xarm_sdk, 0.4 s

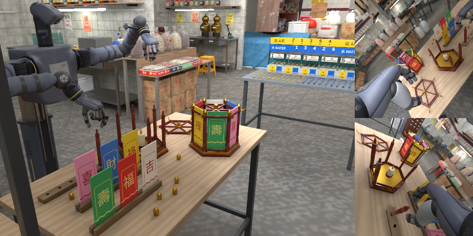R 471 -209 215, 0 0 -100, 87 49 0, 36, tips 15 21 125, 24 72 126, 7 72 125, -10 40 66, -21 39 60. L 448 337 413, 0 0 -100, -87 50 0, 40, tips 15 -19 125, 24 -75 126, 6 -74 125, -10 -40 66, -22 -39 59. Base. Camera 1222 -1136 652, -36 87 -34, 93 38 -1
right.set_servo_cartesian([471.2, -209.4, 215.3, 180.0, -0.2, 119.7])
right.set_gripper_position(321)
right.move_thumb(15.0, 21.0, 124.7)
right.move_index(23.6, 72.3, 125.5)
right.move_middle(6.7, 72.3, 125.5)
right.move_ring(-9.8, 40.4, 65.9)
right.move_little(-21.5, 39.2, 59.6)
left.set_servo_cartesian([447.9, 337.3, 412.7, 179.8, -0.2, -119.8])
left.set_gripper_position(353)
left.move_thumb(14.6, -19.4, 124.7)
left.move_index(23.9, -74.5, 125.6)
left.move_middle(6.1, -74.1, 125.3)
left.move_ring(-9.9, -40.0, 66.3)
left.move_little(-21.5, -39.0, 59.4)
base.move(0.0, 0.0, 0.0)

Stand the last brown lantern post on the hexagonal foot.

right.set_servo_cartesian([472.9, -209.0, 192.5, 179.8, 0.3, 120.1])
right.set_gripper_position(242)
right.move_thumb(15.0, 26.7, 124.2)
right.move_index(23.6, 68.7, 125.0)
right.move_middle(6.7, 68.8, 125.0)
right.move_ring(-9.9, 40.3, 66.1)
right.move_little(-21.2, 39.3, 59.6)
left.set_servo_cartesian([447.9, 337.6, 412.5, 179.8, -0.2, -119.8])
left.move_thumb(14.7, -19.3, 124.7)
left.move_index(24.1, -74.3, 125.9)
left.move_middle(6.1, -74.3, 125.3)
left.move_ring(-10.3, -40.2, 65.8)
left.move_little(-21.3, -39.0, 59.3)
base.move(-0.1, 0.0, 0.0)
